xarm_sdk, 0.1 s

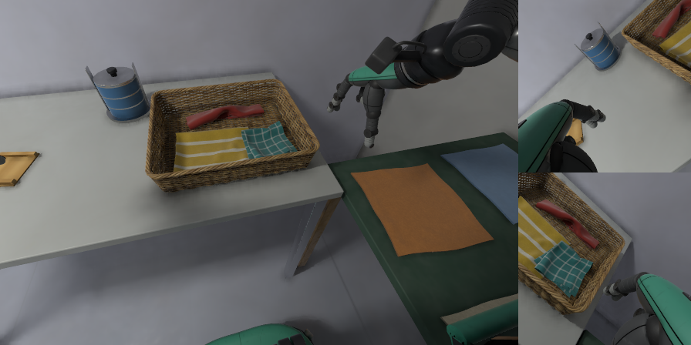R 427 -295 220, 0 0 -100, 100 9 0, 96, tips 15 -12 123, 23 104 125, 6 106 126, -10 40 66, -21 39 59. L 414 323 219, 0 1 -100, -100 9 0, 96, tips 15 12 123, 24 -106 124, 6 -107 125, -10 -40 66, -21 -39 59. Base. Head -15 44. Camera 124 -21 492, 62 -19 -76, -26 -97 3
right.set_servo_cartesian([427.3, -294.6, 219.8, -179.8, -0.1, 95.3])
right.set_gripper_position(850)
right.move_thumb(14.8, -11.8, 123.1)
right.move_index(23.4, 104.4, 124.8)
right.move_middle(6.5, 105.9, 125.6)
right.move_ring(-9.9, 40.3, 66.0)
right.move_little(-21.2, 38.9, 59.5)
left.set_servo_cartesian([414.4, 322.6, 218.9, -180.0, 0.5, -94.9])
left.set_gripper_position(850)
left.move_thumb(14.9, 12.2, 122.9)
left.move_index(23.8, -105.7, 124.3)
left.move_middle(6.5, -106.5, 125.3)
left.move_ring(-10.0, -40.4, 66.1)
left.move_little(-21.0, -39.3, 59.1)
base.move(0.0, 0.0, 0.0)
head.move(-15.0, 43.9)

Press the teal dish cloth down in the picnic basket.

right.set_servo_cartesian([416.7, -297.9, 220.6, -179.6, -0.1, 95.3])
right.move_thumb(14.7, -12.0, 123.3)
right.move_index(23.5, 105.7, 124.7)
right.move_middle(6.4, 106.1, 125.6)
right.move_ring(-10.0, 40.6, 66.1)
right.move_little(-21.0, 39.4, 59.4)
left.set_servo_cartesian([414.2, 321.9, 220.3, -180.0, 0.4, -94.9])
left.move_thumb(15.0, 12.6, 122.8)
left.move_index(23.7, -105.8, 124.6)
left.move_middle(6.4, -106.7, 125.1)
left.move_ring(-10.0, -40.4, 66.2)
left.move_little(-21.4, -39.6, 58.7)
